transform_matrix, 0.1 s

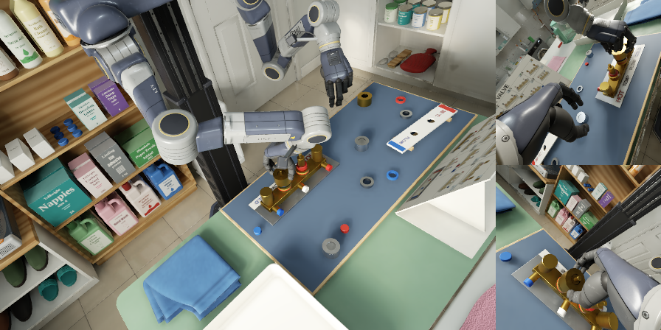R 413 -39 107, 0 0 -100, -98 -20 0, 42, tips 15 18 124, 24 75 126, 6 74 125, -10 42 56, -22 42 51. L 383 225 189, 0 0 -100, -82 57 -1, 38, tips 15 -20 124, 24 -73 125, 6 -74 125, -10 -41 66, -21 -39 59. Base. Camera 894 -388 780, -62 33 -71, 64 74 -22
right matrix: 0.198 -0.980 -0.004 0.413 -0.980 -0.198 0.002 -0.039 -0.003 0.003 -1.000 0.107; gripper: 0.042; thumb: 0.015 0.018 0.124; index: 0.024 0.075 0.126; middle: 0.006 0.074 0.125; ring: -0.010 0.042 0.056; little: -0.022 0.042 0.051
left matrix: -0.573 -0.820 0.005 0.383 -0.820 0.573 -0.005 0.225 0.001 -0.007 -1.000 0.189; gripper: 0.038; thumb: 0.015 -0.020 0.124; index: 0.024 -0.073 0.125; middle: 0.006 -0.074 0.125; ring: -0.010 -0.041 0.066; little: -0.021 -0.039 0.059
base: 0.000 0.000 0.000

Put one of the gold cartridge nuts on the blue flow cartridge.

right matrix: 0.198 -0.980 -0.004 0.413 -0.980 -0.198 0.002 -0.038 -0.003 0.003 -1.000 0.105; gripper: 0.027; thumb: 0.020 0.057 0.111; index: 0.022 0.054 0.120; middle: 0.006 0.055 0.119; little: -0.021 0.042 0.051
left matrix: -0.573 -0.820 0.005 0.383 -0.820 0.573 -0.006 0.225 0.002 -0.007 -1.000 0.189; thumb: 0.015 -0.019 0.124; middle: 0.006 -0.075 0.126; ring: -0.010 -0.040 0.065; little: -0.021 -0.039 0.060
